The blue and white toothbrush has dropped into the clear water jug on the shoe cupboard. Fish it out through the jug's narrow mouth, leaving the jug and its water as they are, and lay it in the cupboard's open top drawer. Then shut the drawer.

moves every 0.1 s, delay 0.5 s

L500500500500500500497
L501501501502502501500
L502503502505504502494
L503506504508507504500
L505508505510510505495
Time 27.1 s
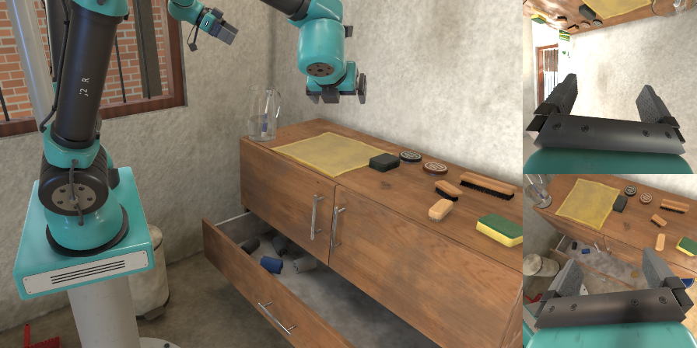C525 R547551473536559572592490463094 L478533603585552500503495600094

L506508505511511506500
L505508506512512506494
L505509506512513506500
L505510507512513506495
L505509507512513506500
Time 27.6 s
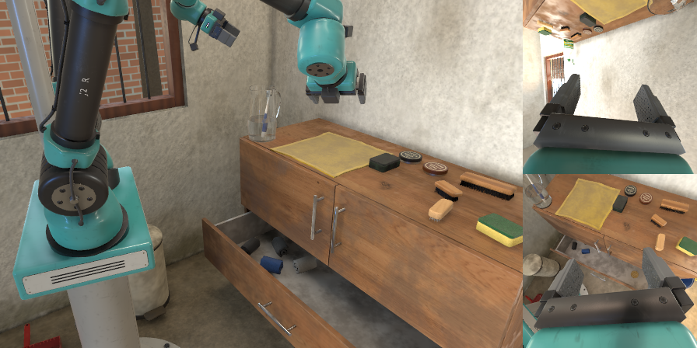C525 R547551473536559572592490463094 L480535605582557497514484598080

L505509507512513506494
L506509506512514505500
L505509507512514505495
L505509507512513505500
L505509507511513505494
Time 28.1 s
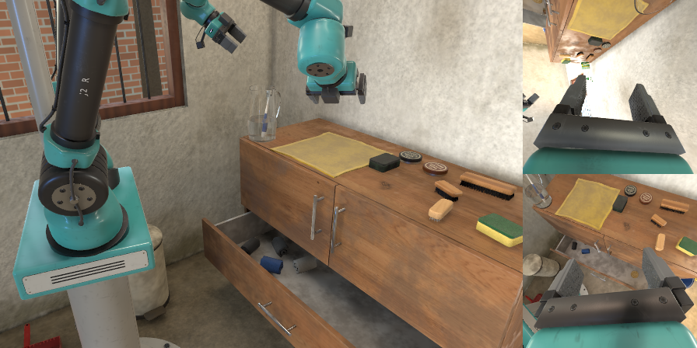C525 R547551473536559572592490463094 L483540608574567492540466585069

L505509507511514505500
L505509508511514505495
L505509508511514505500
L505510508511514505494
L505508508511514505500
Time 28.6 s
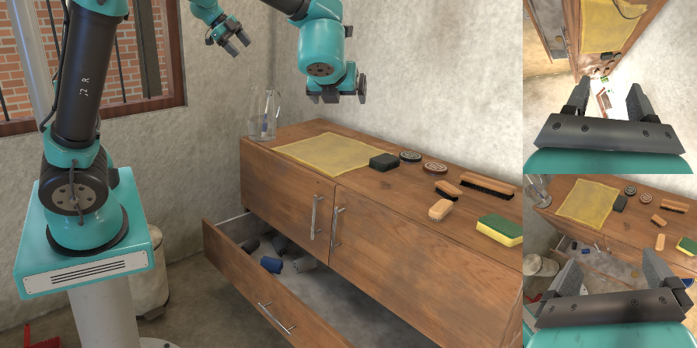C525 R547551473536559572592490463094 L485545612565575490563454563052

L505509508511514505495
L505509508511514505500
L504509508510515505495
L504508508510515505500
L505508509511514506496
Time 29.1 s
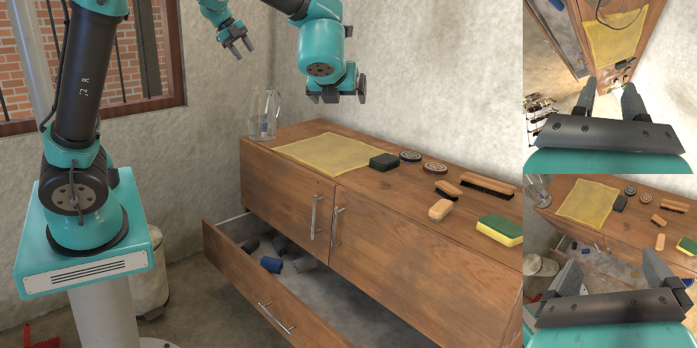C525 R547551473536559572592490463094 L488550616554583491581451532041

L505509509511515506500
L505509509510515505497
L505508509510514505500
L505508509510515505500
L505509509510515505500
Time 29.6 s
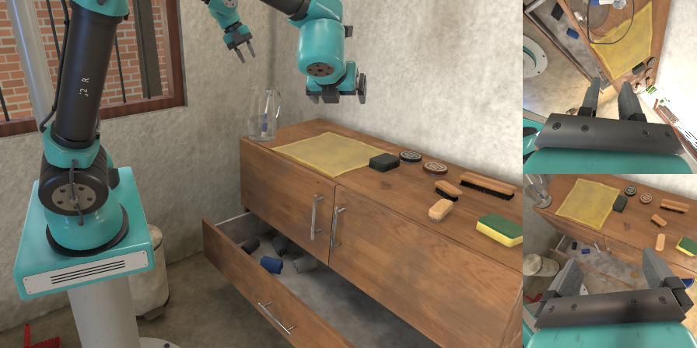C525 R547551473536559572592490463094 L491554621544590494590456499027

L505508509510515506497
L505508509509515506500
L505508509509515505500
L505508509510515505500
L505508509510515506500
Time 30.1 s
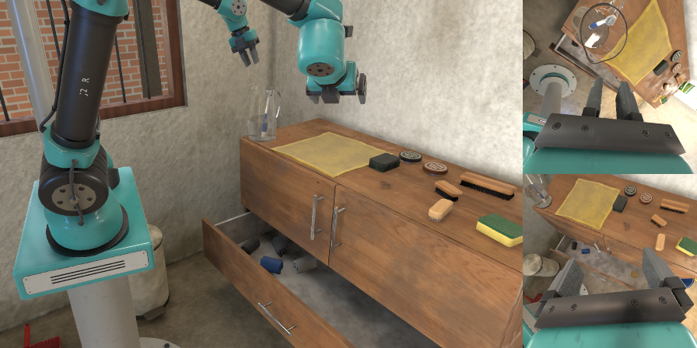C525 R547551473536559572592490463094 L493559626534594501588469465024

L505507509509514506500
L505507509508513505500
L504506507507511504500
L503504505505507503500
L502502503502504502500
